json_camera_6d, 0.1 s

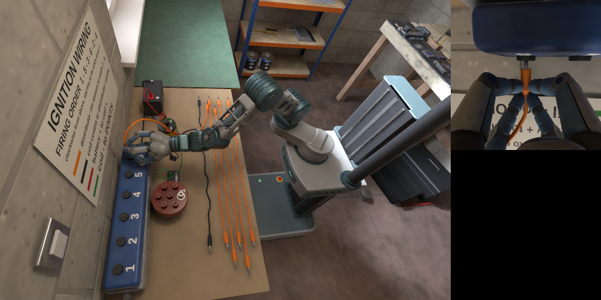R -351 -5 826, -99 10 8, -6 22 -97, 11, tips 0 -18 156, 18 0 156, 0 12 157, -14 0 157. Base. Camera 1715, 14 -54 -83
{"arm": {"position": [-0.351, -0.005, 0.826], "rotation": [0.112, 0.972, 0.209, -0.062, 0.217, -0.974], "gripper": 0.011, "thumb": [0.000, -0.018, 0.156], "index": [0.018, 0.000, 0.156], "middle": [0.000, 0.012, 0.157], "ring": [-0.014, 0.000, 0.157]}, "base": [0.000, 0.000, 0.000]}

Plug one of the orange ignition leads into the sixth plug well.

{"arm": {"position": [-0.353, -0.002, 0.832], "rotation": [0.120, 0.972, 0.204, -0.070, 0.213, -0.975], "gripper": 0.000, "thumb": [0.000, -0.005, 0.149], "index": [-0.002, 0.000, 0.144], "middle": [0.000, -0.013, 0.142], "ring": [0.011, 0.000, 0.142]}, "base": [0.000, 0.000, 0.000]}
